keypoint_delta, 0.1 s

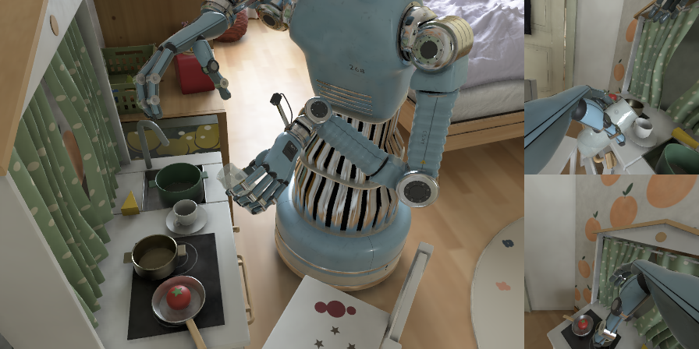R -120 347 594, 25 86 -45, -80 -8 -60, 108, tips 16 23 126, 25 155 127, 7 155 127, -11 156 122, -28 156 103. L -50 606 670, -76 64 7, 15 7 99, 51, tips 21 -58 130, 30 -126 130, 8 -125 128, -13 -124 125, -30 -145 105. Camera 961, 0 65 76, 100 0 0

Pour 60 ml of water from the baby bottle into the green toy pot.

R500500500500500500500500500m500500500 L532513485479488454501489483t500487499i499507500m501506499r500507500l500500500
